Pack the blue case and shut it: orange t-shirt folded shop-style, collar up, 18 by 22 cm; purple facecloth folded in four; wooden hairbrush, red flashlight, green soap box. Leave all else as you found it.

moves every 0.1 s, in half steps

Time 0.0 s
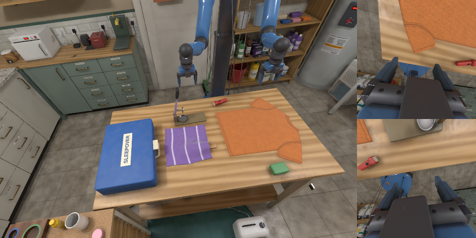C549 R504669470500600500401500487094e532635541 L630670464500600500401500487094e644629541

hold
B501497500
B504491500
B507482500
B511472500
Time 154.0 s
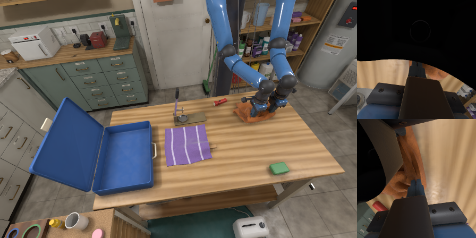C549 R602699420499600508513508401003e566627485 L631700427499600507487493599002e645631501

R502530495510500501500 L502530495510500501500
R500528496507500501500 L503528496510500501500
R501518497504500500500 L501516497
hold
L499500503
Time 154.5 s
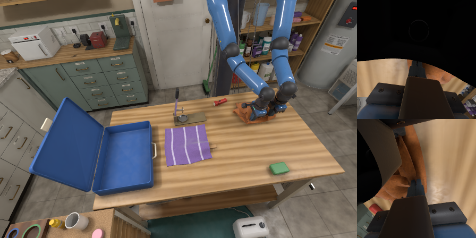C549 R602705418499599514513514402003e569623478 L632705425499599513488487598002e644628494

hold
hold
hold
R500500500501500502510 L500500500503500501511
R500500500501500502523 L500500500503500501523
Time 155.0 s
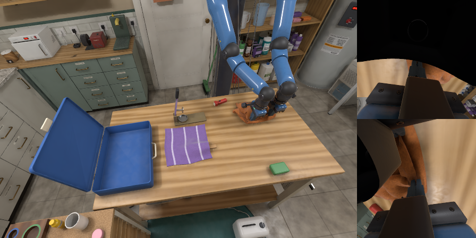C549 R602705419498599514513514402003e569623478 L631705426498599514488486598002e644628494

hold
R499496503498500501524 L500496500500500500514
R499488503497500499500 L500486500498500501500
R499480503495500498500 L502478503496500500500
R497468502495500498500 L503468505495500498500
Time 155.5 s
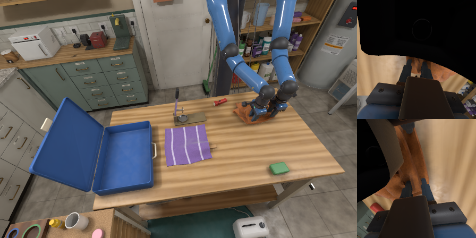C549 R602703419498599512513512402027e568625481 L632703426498599513488487598027e645629496

R497460506496500500500 L501460506495500498500
R497462506493500499500 L502464508495500498500
R496472509 L505472509495500498500
R492482511497500499500 L505482513496500500500
R492490514497500499503 L504490516497500499503
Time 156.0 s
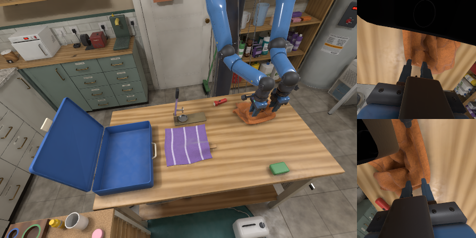C549 R600694421499600507513507401027e565629488 L633694428499600507488493599027e646632503

R492496518497500499500 L504496519497500499500
R491496521 L502496524
R488496527498500501500 L503496530498500501500
R486496533496500500500 L504496535497500499500
R485496538 L504496539
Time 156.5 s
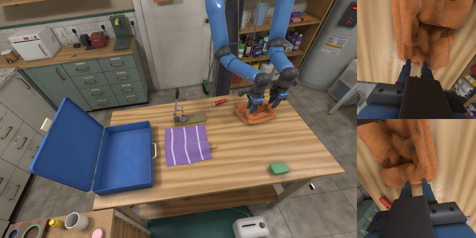C549 R597693428499600504513504401030e561634496 L634693435499600505487495599030e647636512

R484498541498500501500 L503498542497500499500
R483498544498500501500 L502498545
R481498548497500499500 L504498548498500501500
R481498552 L504498553498500501500
R480500555497500499503 L504500555497500499503
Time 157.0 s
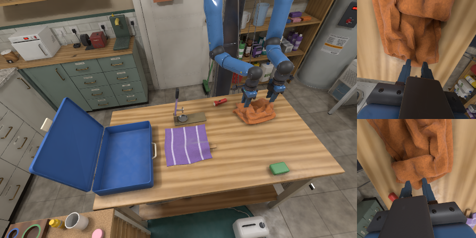C549 R592692440499600502513502401030e554638509 L635692448499600502487498599030e649639526

R480500557 L504500560
R479500556 L503500558
R487500535500500500500 L502500536500500500500
R496500509500500500503
R499500498 L500500500500500500500
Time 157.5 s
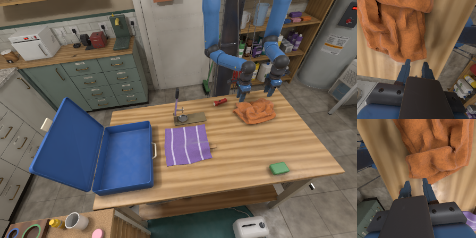C549 R588692451500600500513500401033e549640520 L635692460500600501487499599033e651640537

hold
hold
hold
hold
hold
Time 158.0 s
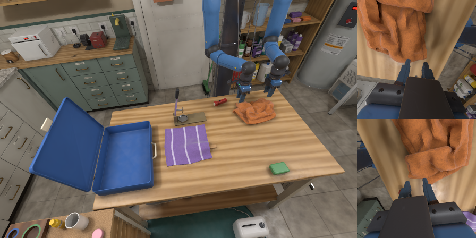C549 R588692451500600500513500401033e549640520 L635692460500600501487499599033e651640537

hold
hold
R504514503 L497516506
R505528509 L495532516
R506530510 L495536519
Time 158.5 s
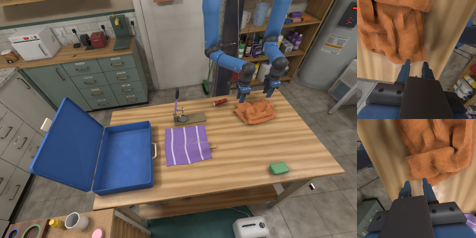C549 R589696452500600501513501401033e548640520 L635696461500600501487499599033e651641539

R506528510 L495532516
R504528507 L497530511
R502528503 L497528506498500501500
R500528500 L499526503
R500528500 L501524502
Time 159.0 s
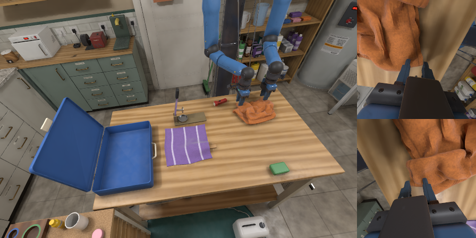C549 R590704453500600501513501401033e548640521 L634705464500600500487500599033e652641542

R500524500497502499500 L500522500
R500520500 L500518500
R499514503500500500497 L500510500
R500504500500500500509 L500502500500500500497
R500500500 L500500500500500500509
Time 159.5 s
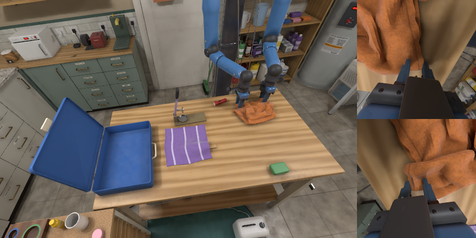C549 R590708453500600500512500401033e548640521 L634708464500600500487500599033e652640541

hold
hold
L500498500
hold
hold
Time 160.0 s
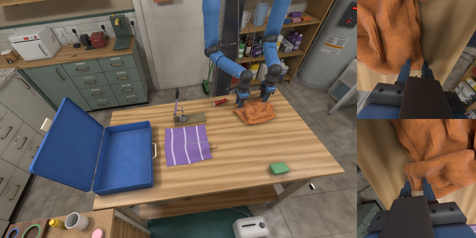C549 R590708453500600500512500401032e548640521 L634708464500600500487500599032e652641541

hold
L500502500
R500502500
R500504500 L500502500
R500506500 L500504500
R500506500 L500504500
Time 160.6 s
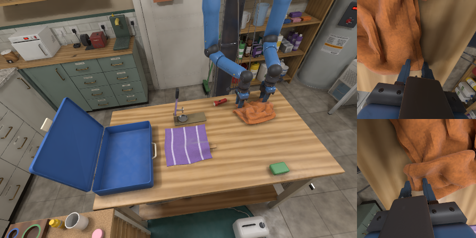C549 R590709453500600499512499401032e548640521 L634709464500600500487500599032e652640541

L500504500
hold
hold
hold
L500504500
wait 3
L501506502
hold
R500506500503500501494 L501504502502500499494
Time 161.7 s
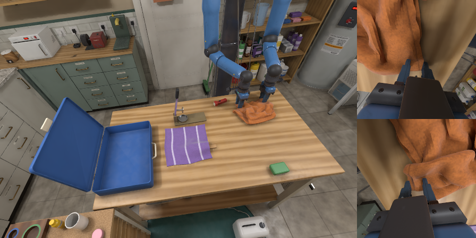C549 R590709453500600499512499401032e548640521 L634709464500600499487500599032e652640541

hold
hold
R498504501 L500506500
hold
hold
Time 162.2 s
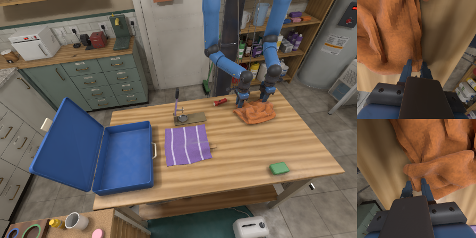C549 R590709453500600499512499401026e548640521 L634709464500600500487500599026e652640541

R499506503500500500495 L499504503502500499495
hold
R499504503
L501506502
R499506503503498501494 L501506502501500502494
hold
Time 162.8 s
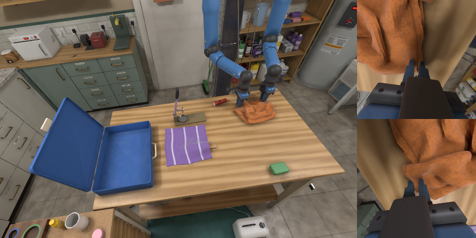C549 R590709453500600499513499401015e548640521 L634709463500600499487501599015e652640541

hold
R499504503
R499504503503500501495 L500504504502500499495
hold
L501506502
L501506502
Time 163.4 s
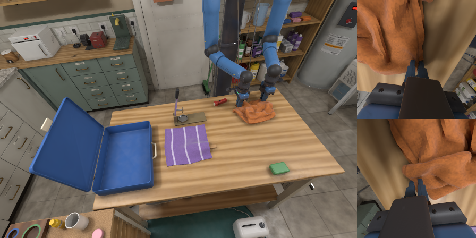C549 R590709453500600500513500401011e548640521 L634709463500600499487501599010e652641541

R498506501501500502497 L502506503502500499497
hold
R498504501
hold
R498504501500500500495
hold
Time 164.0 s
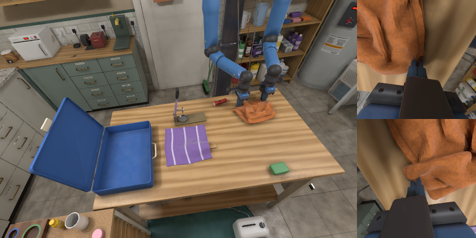C549 R590709453500600499513499401003e548640521 L634709464500600499487501599006e652641541

L499504503
hold
L501506502
L501506502503500501495
R500506500
hold
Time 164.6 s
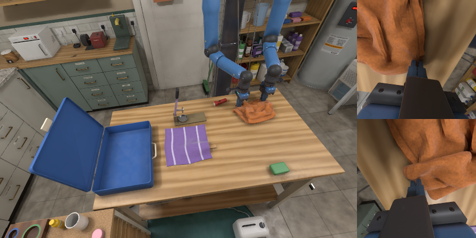C549 R590709453500600499513499401003e548640521 L634709464500600500487500599006e652640541

hold
R500504500 L501504502
hold
L501506502
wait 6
R495486491500502500500 L510486494499502498500
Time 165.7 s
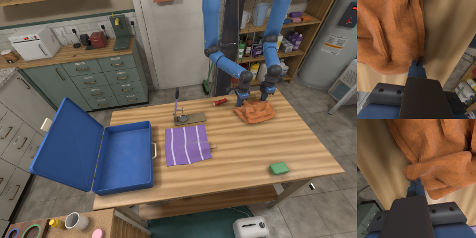C549 R590709453500600499513499401003e548640521 L634709464500600500487500599003e651641541

R490468483498502501500 L519468485497502499500
R488458479496502500500 L519458478496502500500
R490456478493502499500 L518456476495502498500
R490454478493502499500 L518454474493502499500
R489454476493504499500 L518454471493502499500
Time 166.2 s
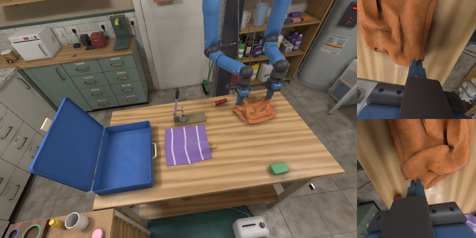C549 R587698448501600495511495401003e548640521 L639698458500600495489505599003e651641539

R491454475493504499500 L517452470492502498500
R493452472491502500500 L518452467490502499500
R491450468491502500500 L519452464489502497500
R492450465488502500500 L517450461487502498500
R492450465486502499500 L516448459486502499500
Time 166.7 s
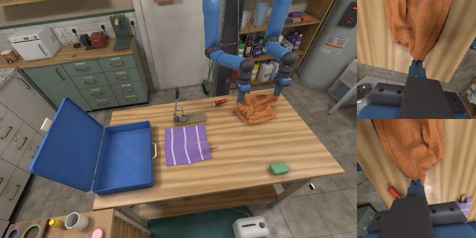C549 R585684440501599486508486401003e549640518 L644685448501599486491514599003e651640535

R492448465486502499500 L515446457485502497500
R493446463485502497500 L514446455484504495500
R495446462485502497500 L515446453482504496500
R495446464485504497500 L515446453482502496500
R495444466485504497500 L514444451484502495500
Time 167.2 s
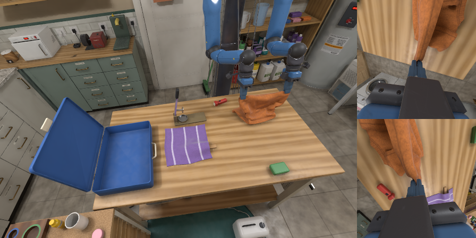C549 R583671430503597474506474404003e550639514 L648671437503596472494528596003e651640528

R497444470484504495500 L512444452484504495500
R498444471485506494500 L509442451484506495500
R497442474485508494500 L507442448485508494500
R497440474485512494500 L505440444484510493500
R498440476486514492500 L506438441485512490500
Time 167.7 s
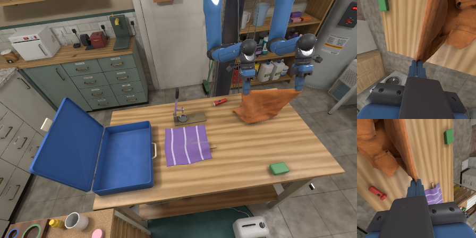C549 R582655422505592460499460408003e552639510 L650655422505591458501542591003e650637517

R500438479485514490500 L505438440485514490500
R500438484485516490500 L503440441485516490500
R500440488485516490500 L500440443487518489500
R503444496486516487500 L498442448490518487500
R504446503486518487500 L499446453490516487500
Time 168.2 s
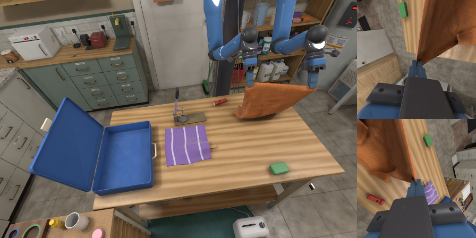C549 R582637418507584446479448417003e553638506 L651637405507584446521552583003e650632503

R506450510486518487500 L497448458493518488500
R507452517487518485500 L494450464495518487500
R509454520487520485500 L492452465497520486500
R510454522487520485500 L491454464497522486500
R514454524487522482500 L488454463497522486500
